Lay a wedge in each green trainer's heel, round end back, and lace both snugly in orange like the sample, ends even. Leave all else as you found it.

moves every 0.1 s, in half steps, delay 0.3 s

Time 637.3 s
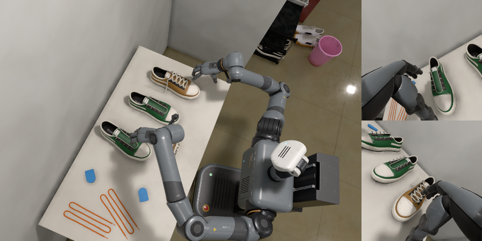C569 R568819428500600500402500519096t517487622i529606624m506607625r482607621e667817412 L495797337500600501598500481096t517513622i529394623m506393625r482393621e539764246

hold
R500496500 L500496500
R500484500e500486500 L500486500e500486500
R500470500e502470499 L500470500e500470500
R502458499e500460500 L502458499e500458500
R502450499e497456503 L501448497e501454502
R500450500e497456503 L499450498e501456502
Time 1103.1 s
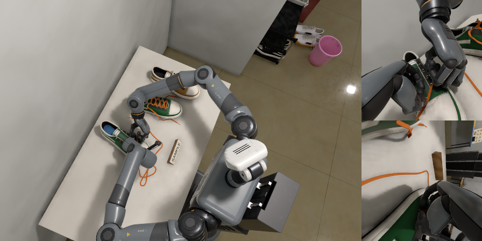C569 R480845351451570448587532462001t517534608i525559608m506544575r487540566e558768401 L477843340501599516581508442000t517461607i524450609m506456569r487459562e468773236

Ri500496500
Rt500503500i500495500
Rt500503500i500495500
Rt500504500i500496500
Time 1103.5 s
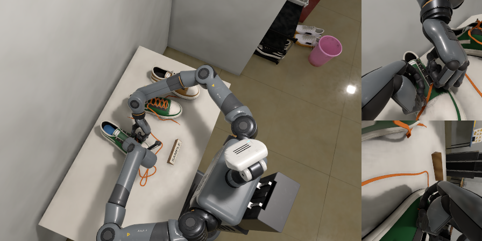C569 R480845351451570448587532462000t517538608i525555609m506544575r487540566e559768401 L477843340501599516581509442000t517461607i524450609m506456569r487459562e468773236

R499502498t500504500i500496499
Rt500504500i500495499
Rt500502499i500498499
R499502498i500497498m500500499
R503494501t501505497i500495497m500500497r500500497
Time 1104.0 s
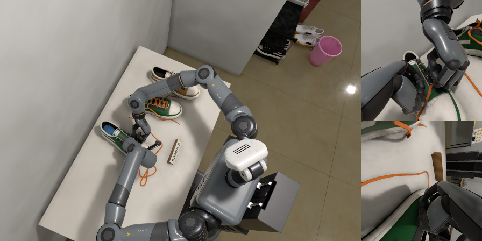C569 R480845351451570448587532462000t517540608i524551610m506544575r487540566e559768401 L477843340501599516581509442000t517461607i524450609m506456569r487459562e468773236

R507486506t501506497
R507488506m500500497r500500497 L500500500
Ri500495497m500500497r500500497
Rt501504498i500496498m500500497r500500497
Rt501503498i500497498m500500497
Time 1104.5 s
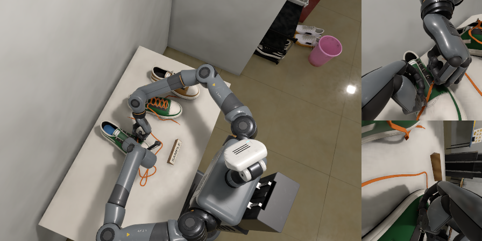C569 R481843352451570448587532462000t517540608i524551609m506544572r487540564e560767402 L477843340501599516581508442000t517461607i524450609m506456569r487459562e468773236

Rm500500497r500501498
Rm500500499r500501499 Li500501499
Rr500501500 L502496499
L502482495502498499500
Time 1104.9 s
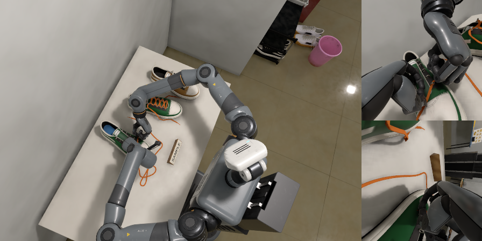C569 R481844352451570448587532462000t517540608i524551609m506544568r487541560e560767402 L477843340501599516581508442000t517461607i524450609m506456569r487459562e468773236

R500498500r500500501 L503468490504496499500
R503492507501494508500 L508466488508490493500
R506484515503488518500 L515474483514482486500
R503482518505480530500 L521482481520474479500
R500484517506472538500 L525486482521468477500
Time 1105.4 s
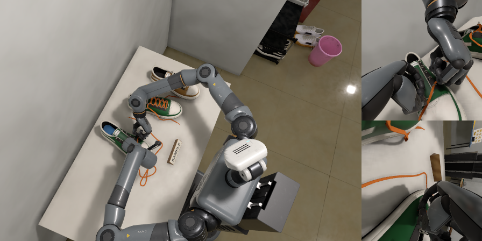C569 R481843352451570448587533462000t517540608i524551609m506544568r487541561e561766403 L478838339502598518583509444000t517461607i524449609m506456569r487459562e468771234

R496482517508470544500 L527488481523468476500
R493480516509470546500 L523490482522470479500
R492478512509470546500 L515494488514482486500
R491476510508470544500 Li500502499
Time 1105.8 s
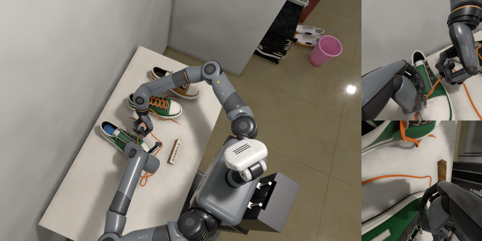C569 R482839356445560442581554479000t517540608i524551609m506544568r487541561e568764406 L483834336512593534593502463000t517461607i524449609m506456569r487459562e470774227

R490474506508470544500e527492509
R488472502509468546500e524494508 L501500502500500500500
R487472499509468546500 L500500500
R486472497509470546500
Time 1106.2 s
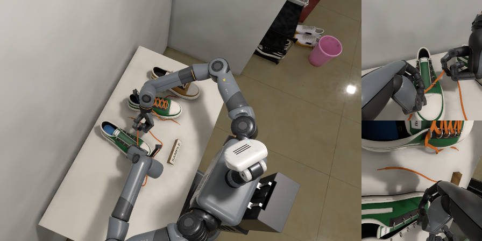C569 R480834358441545433560580500000t517540608i524551609m506544568r487541561e575763408 L485833334515589543596496473000t517461607i524450609m506456569r487459562e471775224

R486472492509470546500
R484474491507470547500
R482476488507468545500
R482476486508468544500
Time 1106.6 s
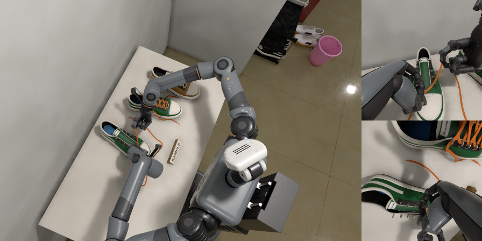C569 R477827358445530422527595518000t517540608i524551609m506544568r487541561e580764410 L485833334515589543596496473000t517461607i524450609m506456569r487459562e471776224

R483476485509470546500
R483478483509470546500
R482480481507468547500
R481482484508470544500
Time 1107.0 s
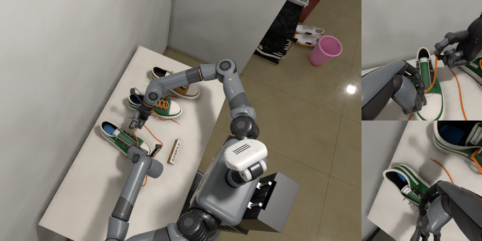C569 R473821354457519412490596526000t517540608i524551609m506544568r487541561e582769409 L485833334515589543596496473000t517461607i524450609m506456569r487459562e471776224

R488488492505482528500
R497496497
hold
hold
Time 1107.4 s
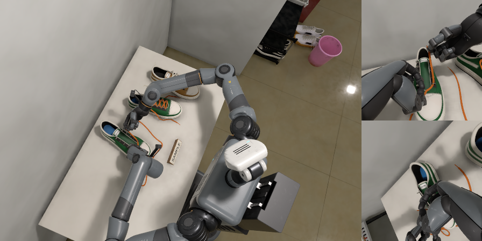C569 R470817351472514405454585526000t517540608i524551609m506544568r487541561e582776408 L485833334515589543596497473000t517461607i524450609m506456569r487459562e471776224

L494496502512484487500i500501499
L489494504523466476500t500501500i500498500m500500501r500501501
L487492505528460472500t500505500i501493500m500500504r500501503
L488492507530462471500t500507500i501490500m500500505r500501505
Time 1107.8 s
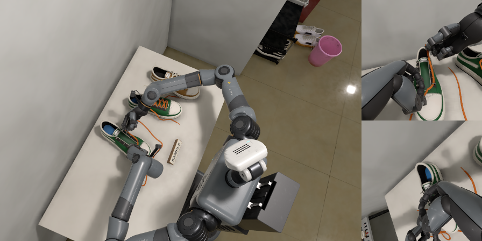C569 R470817351473514405453584526000t517540608i524551609m506544568r487541561e582777408 L485832334517587547597494478000t517461607i524450609m506456569r487459562e471776223

L488492507530462471500
L490492506528462472500i500496500m500500502
L490492506528460472500m500500501
L490492508528460472500
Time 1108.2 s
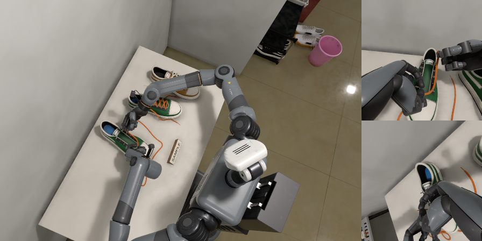C569 R470817351473514405453584526000t517540608i524551609m506544568r487541561e582777408 L483831336517573566597477500000t517466607i525442609m506456573r487460565e475782220

L490492508528462472500
L490492508528462472500
L490492508530462471500
L493492509530460471500
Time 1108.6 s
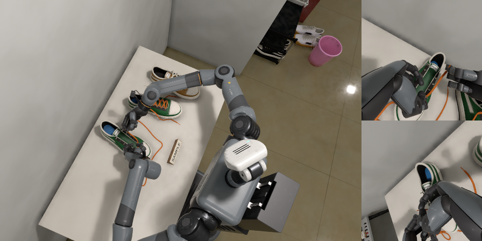C569 R470817351473514405453584526000t517540608i524551609m506544568r487541561e582777408 L480828339507552585585451522004t517468607i525440609m506456575r487460567e478789218

L493492509528460472500
L493492509526464473500
L496494506515478483500
hold
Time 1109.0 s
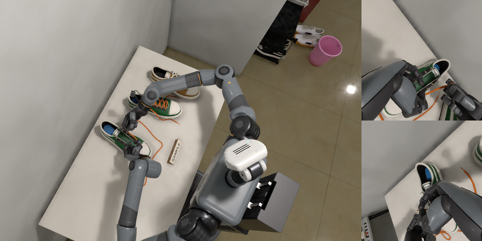C569 R470817351473514405453584526000t517540608i524551609m506544568r487541561e582777408 L477825341490532594563429531004t517468607i525440609m506456575r487460567e483798219

hold
L500500500
L499500503
L497504514
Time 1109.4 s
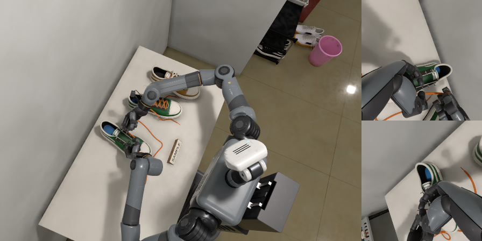C569 R470817351473514405453584526000t517540608i524551609m506544568r487541561e582777408 L476824342483527595555423532004t517468607i525440609m506456575r487460567e485801220

L495508526
L494510530
L496510527
L497506525
L497504520
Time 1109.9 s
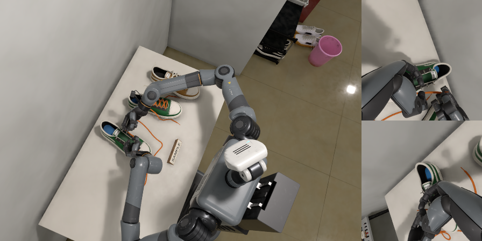C569 R470817351473514405453584526000t517540608i524551609m506544568r487541561e582777408 L475826345483527595555423532004t517468607i525440609m506456575r487460567e484803225

L498504511
L500502504
hold
hold
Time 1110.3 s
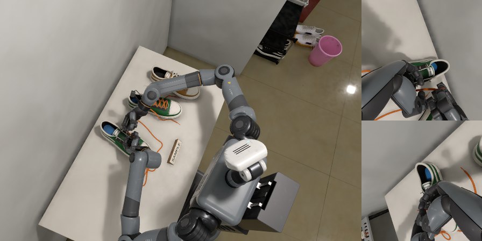C569 R470817351473514405453584526000t517540608i524551609m506544568r487541561e582777408 L475827350483527595555423532004t517468607i525440609m506456575r487460567e484804229

Lt500495500i499505500
hold
hold
Lt500497500i499505500
Li499505500
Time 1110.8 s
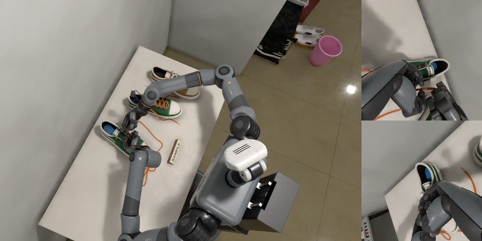C569 R470817351473514405453584526000t517540608i524551609m506544568r487541561e582777408 L475827351483527595555423532000t517464607i525444609m506456575r487460567e484804229

Lt500497500
Lt500497500i499504499
Lt500496500i499505499
Lt500496500
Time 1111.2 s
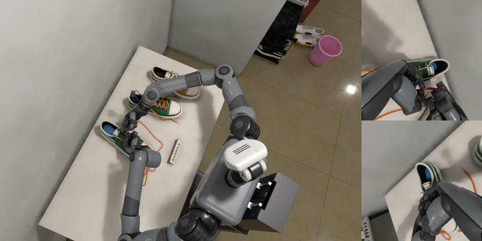C569 R470817351473514405453584526000t517540608i524551609m506544568r487541561e582777408 L475827351483527595555423532000t517462608i524448609m506456575r487460567e484804229

Lt501500499i500501499
Lt501496498i500504497m500500499r500500499
Lt501494497i499506496m500500497r500500497
hold
L502502499m500500497r500500497
Lt501494497m500500497r500500497
L502502499m500500497r500500497
Lm500500497r500500497
Lm500500497r500500497
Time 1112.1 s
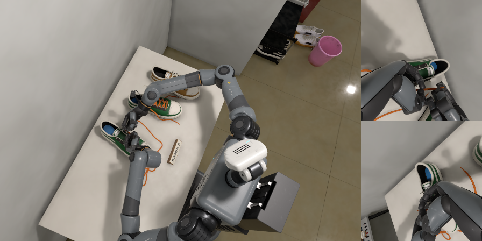C569 R470817351473514405453584526000t517540608i524551609m506544568r487541561e582777408 L475827351483527595555423532000t517462608i524449610m506456571r487460563e484804229

L500502500m500500497
Ri500498498m500500501r500500501 Lm500500497r500499498
Rt500498499i500502499m500500503r500500503 Lm500500497r500499498
Rt500494500i501507500m500500505r500499505
Rt500492500i501509500m500500506r500499505 Lm500499498r500499499
Rm500500504
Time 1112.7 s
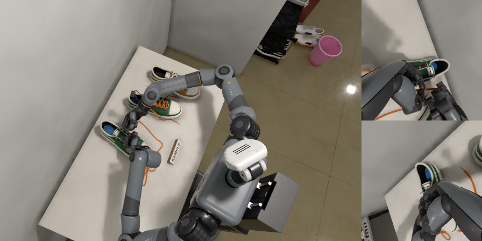C569 R470817351473514405453584526000t517540608i524552609m506544569r487541562e582777408 L475828351483527595555423532000t517462608i524450610m506456565r487459558e484804229

Lr500499499
hold
hold
R505500509501500497500
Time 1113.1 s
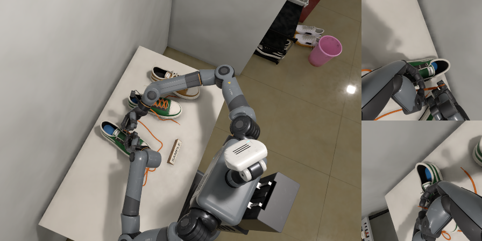C569 R470817351473514405453584526003t517532607i525561609m506544575r487540567e582777408 L475828351483527595555423532000t517461608i524449610m506455563r486458556e484804229

R514498525502500495500
R526504533502500484500 L507500495493490494500
R544514530505498468500 L517502489481476484500
R557524525509496456500e499452509 L523502487470466477500e483490571
R563530519511496446500 L524504484465460475500e464462585
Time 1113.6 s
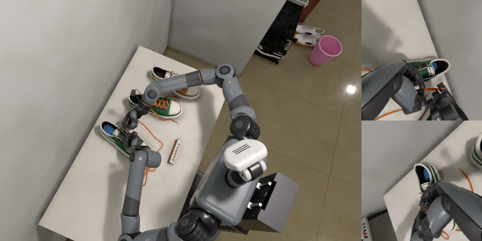C569 R472817354473515405456586526003t517532607i525561609m506544575r487540567e584774409 L475828350482528594554423533000t517461608i524449610m506455563r486458556e484805230

R561536513512496442500 L522504485465460475500e461448588
R557540504512496442500 L522504485465460475500e469446585
R548542490511494440500 L519506484465460475500e477446580
R540546480511494440500 L519510484465460475500e484448575
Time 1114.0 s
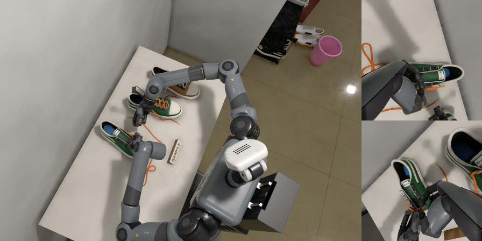C569 R485823359482529406486594531003t517532607i525561609m506544575r487540567e583765410 L479830347466551579529426560000t517461608i524449610m506455563r486458556e479799246

R532550472513494439500 L518514485465460475500e490450568
R529552469514496441500 L516516485465460475500e496456562
R522538474511496455500 L516518485465460475500e503462557
R512518487505498479500 L516520487466460474500e505466552
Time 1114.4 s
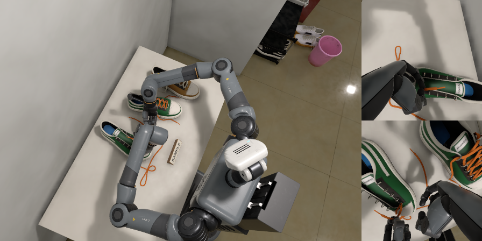C569 R495833357501539408526589538003t517532607i525561609m506544575r487540567e570765407 L483832342458575552496442581000t517461608i524449610m506455563r486458556e475788262

L513514490475470480500e506476536
R503500501 L507504495487486490500e502488516
L501500497
hold
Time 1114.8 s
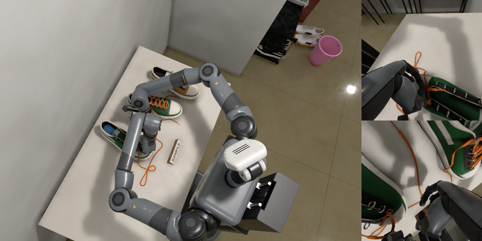C569 R499840352513542410548577543003t517532607i525561609m506544575r487540567e563767404 L487837338463591519462467586000t517461608i524449610m506455563r486458556e476781272

hold
hold
L500510500501500513500e501492508
L500520500500500523500e500478517
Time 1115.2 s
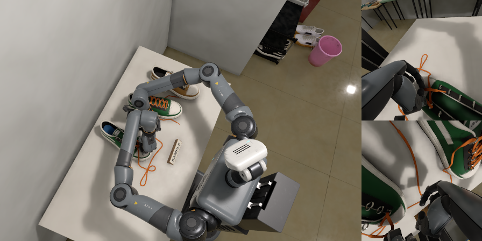C569 R499839352513543410547577543003t517532607i525561609m506544575r487540567e563767404 L487837338465593515458471586000t517461608i524449610m506455563r486458556e476780273

L500524500500500528500e502474523
L500522500499500526500e502472523
L499514498499500515500
hold
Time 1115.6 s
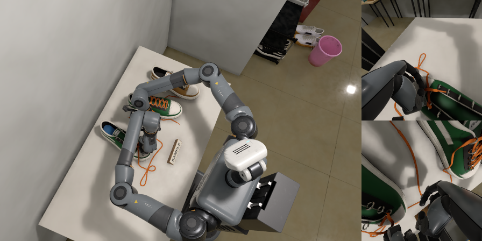C569 R499839352513543410547577543003t517532607i525561609m506544575r487540567e563767404 L487840338455588515462466586000t517461608i524449610m506455563r486458556e476777276

hold
hold
hold
R500500506 L497502499
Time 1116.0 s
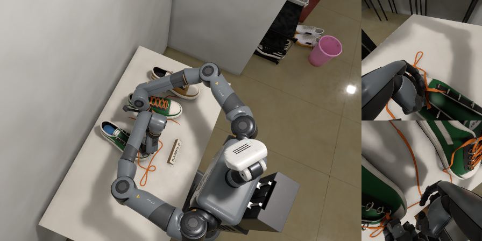C569 R499839353513542410547577543003t517532607i525561609m506544575r487540567e563768404 L486842338447583514465463586000t517461608i524449610m506455563r486458556e477775278

R499500515499500498500 L493504498e498490501
R500500517 L490504497e496482501
R499500515 L489502500e497482503
R500500517 L488500502499496496500e499488503
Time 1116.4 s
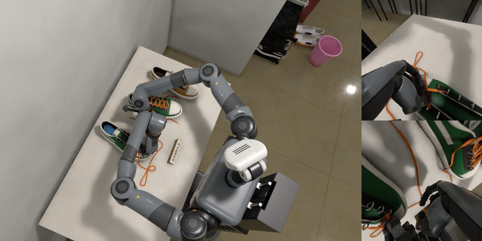C569 R499839354513542410548577543003t517532607i525561609m506544575r487540567e563767404 L486843337447584514465463586000t517461608i524449610m506455563r486458556e476774277

R500500517 L491498504496490491500e500488504
R500500517 L491496505494482485500e504492509
R499500515 L492494507493476477500e505502509
R499500513 L495494508492474473500e506496510
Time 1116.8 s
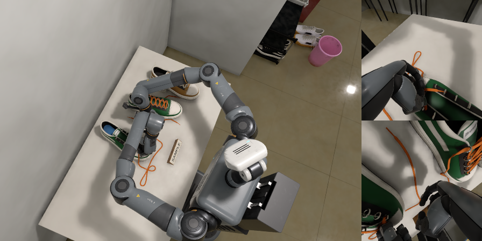C569 R499840358513542410548577543003t517532607i525561609m506544575r487540567e564767404 L483843338449585512461465585000t517461608i524449610m506455563r486458556e476771278

R501502508 L495496508492474473500e508498514
R500500504 L492496507495474476500
L490496506499474475500
R499498498 L489498504505474474500
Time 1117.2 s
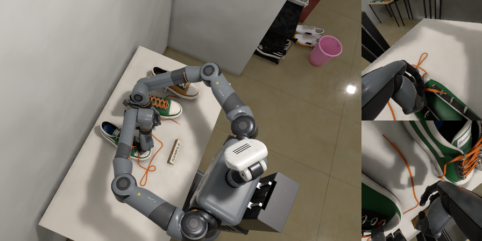C569 R499840361513542410548577543003t517532607i525561609m506544575r487540567e564767404 L482842339465594498440479578000t517461608i524449610m506455563r486458556e478771281

L486500503508474476500
L486498501507476480500
L486496501506478483500
L483492500505480490500
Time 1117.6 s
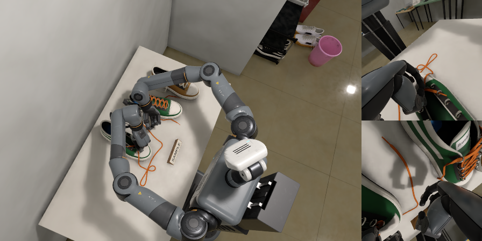C569 R499840361513542410548577543003t517532607i525561609m506544575r487540567e564767404 L481842340482598494425490566000t517461608i524449610m506455563r486458556e478774280

L484492498501484497500
L491494499
hold
hold
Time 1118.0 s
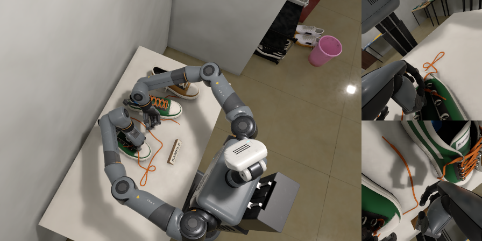C569 R499840361513542410548577543003t517532607i525561609m506544575r487540567e564767404 L477840340493600496414496551000t517461608i524449610m506455563r486458556e477776277

hold
Rt500506500i499495500 Lt501495497i500504496m500500501r500500501
Lt501499499i500499498m500501505r500501504
Rt500506500i499495500 Lt501504499i501492499m500501510r500501505
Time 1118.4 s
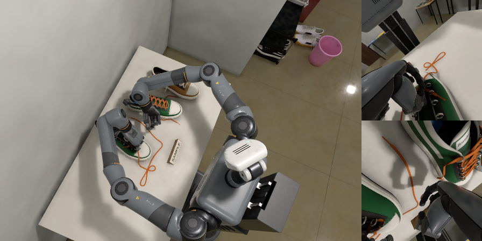C569 R499840361513542410548577543003t517532607i525561609m506544575r487540567e564767404 L477840340493600496414496551000t517461608i524449610m506455563r486458556e477776277

Rt500504500i499495500 Lt501507500i501491500m500500508r500503507
Ri499495500 L500500500500498500500t500507500i501492500m500500506r500502507
Rt500503500 Lt500504500m500500503r500501505
Rt500500499i500499499 Li500499500
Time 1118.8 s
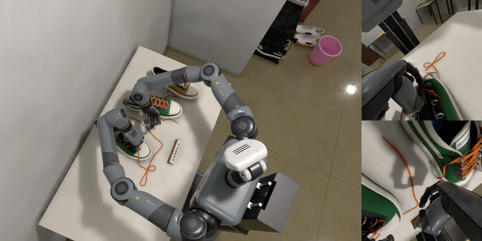C569 R499840361513542410548577543000t517538608i525555609m506544575r487540567e564767404 L477840340492600496414496551000t517463607i525445608m506456570r487459560e477776277

Rt501503498i500496498m500500498r500500498
Rt501505498i500495497m500500497r500500497 L499490498m500500501
Rr500500497 L496470500502502499500
R493496494508488510500t501502499i500498499m500500497r500500497 L488462496512502498500
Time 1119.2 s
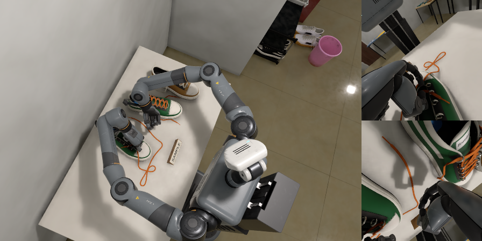C569 R499840361513542410548577543000t517540607i524552609m506544575r487540567e564767404 L477840340493600496414496550004t518468607i525439609m506456574r487460566e477776277

R483488483522470528500m500500497r500500497 L481472490527502492500
R474480471531458542500m500500497 L475482484538504487500
R472478468533452545500r500501498 L469484482544504487500
R473480470533452545500t500502499r500501499 L470486484544504487500
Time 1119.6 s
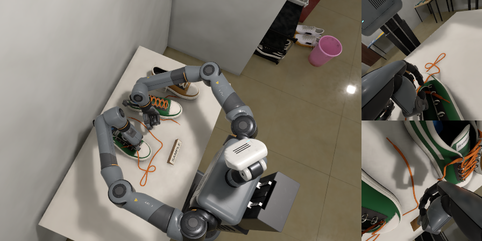C569 R497838359519553418530577557000t517540607i524551609m506544570r487540562e563764404 L474834340497600509414492551004t518468607i525440609m506456575r487460566e473773271

R474482471534452545500 L471488486544504487500
R477482473534454545500 L471490486544504487500
R478482470533454545500t501501499i500499499 L471488486544504487500
R478486470533452545500 L476492488534504489500
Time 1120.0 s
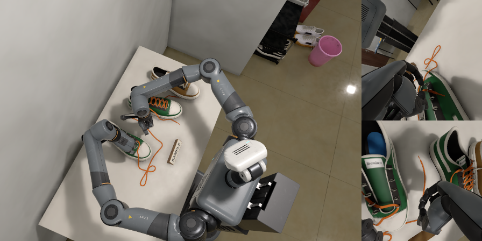C569 R492835354523576439487564576000t517540607i524551609m506544569r487541561e560755403 L469831337505592538415484550004t518468607i525440609m506456575r487460566e469776254

R476492471533452545500 L489496494517502493500
R475502473533454545500e482476488 L498500501504500499500
R475512475533454545500 L501500504
R474518476533454545500
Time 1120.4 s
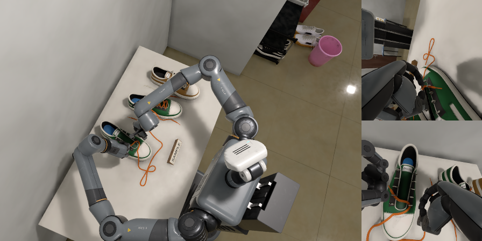C569 R486833348511594468442532575000t517540607i524551608m506544569r487541561e558749402 L464829335513580558415479548004t518468607i525440609m506456575r487460566e470780244

R474520476532456543500
R479524480524466534500
R487532490511484517500
R490532502504496505500
